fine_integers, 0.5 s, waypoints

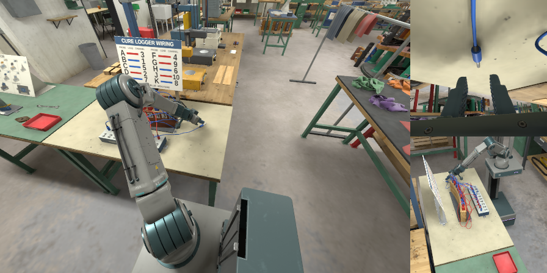R 130 -621 57, -42 -56 -72, 80 -60 0, 28. Base. Head -77 47. Camera -59 72 680, 15 -66 -73, -97 -22 0
13047,-62133,5697,23543,11745,-9560,2847,0,0,0,-13442,8209

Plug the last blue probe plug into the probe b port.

12768,-62217,1663,23486,11664,-9563,2847,-18,-12,0,-13433,8208
